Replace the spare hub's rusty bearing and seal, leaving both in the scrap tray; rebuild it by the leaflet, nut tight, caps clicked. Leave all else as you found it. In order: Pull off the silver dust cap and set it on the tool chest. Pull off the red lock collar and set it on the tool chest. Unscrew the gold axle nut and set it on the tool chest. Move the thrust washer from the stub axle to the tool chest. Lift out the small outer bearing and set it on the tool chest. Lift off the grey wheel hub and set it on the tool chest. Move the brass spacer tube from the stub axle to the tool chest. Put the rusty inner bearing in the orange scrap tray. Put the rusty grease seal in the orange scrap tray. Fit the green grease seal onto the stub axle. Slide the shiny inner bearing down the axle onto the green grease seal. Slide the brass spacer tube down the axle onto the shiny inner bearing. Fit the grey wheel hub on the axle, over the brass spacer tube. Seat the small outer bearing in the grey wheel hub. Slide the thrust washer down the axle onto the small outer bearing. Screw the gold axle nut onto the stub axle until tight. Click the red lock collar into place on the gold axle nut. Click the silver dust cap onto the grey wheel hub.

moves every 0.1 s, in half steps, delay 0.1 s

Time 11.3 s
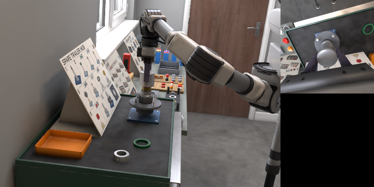C519 R515600590500600500488500401057e552564511

R475502432
R469532417
R469560415
R472576423e525544447
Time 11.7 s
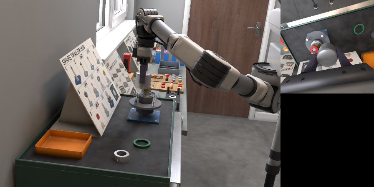C519 R509604576500600500488500401057e556569502

R477590436e521546453
R482596448
R488600463
R491600475
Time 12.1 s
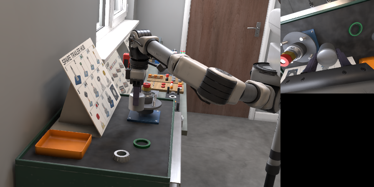C519 R505623565500600500488500401057e559579494

R495584487
R497562494500500502515
R500536498
R500516500
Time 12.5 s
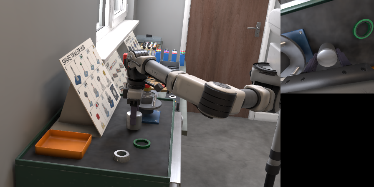C519 R504637563500600500488500401057e560586491

hold
R500504500
hold
hold
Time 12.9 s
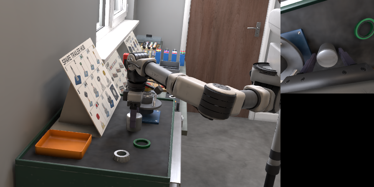C519 R504638563500600500488500401072e560586491

hold
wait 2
R500478500
R500454500
R500424504
